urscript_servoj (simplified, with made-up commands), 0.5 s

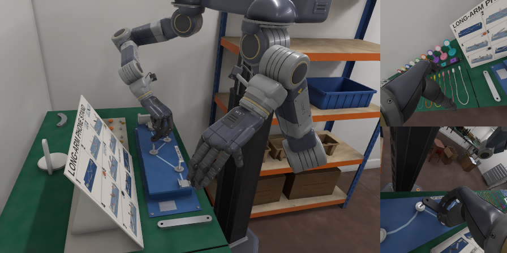R joints 47 67 -113 112 94 -60 -66, 253 -57 115, 0 0 -100, -59 81 0, 19, tips 16 31 124, 24 65 125, 6 65 124, -10 43 56, -22 42 51. L joints 95 40 -47 124 58 -106 -7, 337 399 279, 0 0 -100, -100 0 0, 96, tips 15 12 123, 21 -106 124, 4 -106 125, -13 -107 122, -28 -104 102. Torso joints 658. Base. Camera 627 754 613, -46 -75 -47, -87 49 6
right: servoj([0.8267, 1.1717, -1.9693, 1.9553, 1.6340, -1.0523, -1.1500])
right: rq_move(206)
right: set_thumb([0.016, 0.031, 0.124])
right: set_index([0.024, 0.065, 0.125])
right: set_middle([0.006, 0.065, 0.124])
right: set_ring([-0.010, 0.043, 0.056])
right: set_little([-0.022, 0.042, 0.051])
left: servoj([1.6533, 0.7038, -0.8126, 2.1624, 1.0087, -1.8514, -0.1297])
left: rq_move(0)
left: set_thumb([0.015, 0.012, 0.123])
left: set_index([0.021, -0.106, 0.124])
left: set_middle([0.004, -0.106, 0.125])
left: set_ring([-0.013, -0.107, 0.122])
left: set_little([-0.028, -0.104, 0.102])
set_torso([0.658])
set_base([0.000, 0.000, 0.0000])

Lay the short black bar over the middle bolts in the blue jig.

right: servoj([0.8261, 1.1548, -1.9762, 1.9234, 1.6495, -1.0622, -1.2106])
right: rq_move(244)
right: set_thumb([0.018, 0.050, 0.117])
right: set_index([0.022, 0.055, 0.122])
right: set_middle([0.006, 0.056, 0.121])
right: set_little([-0.021, 0.042, 0.051])
set_base([0.000, 0.000, -0.0001])
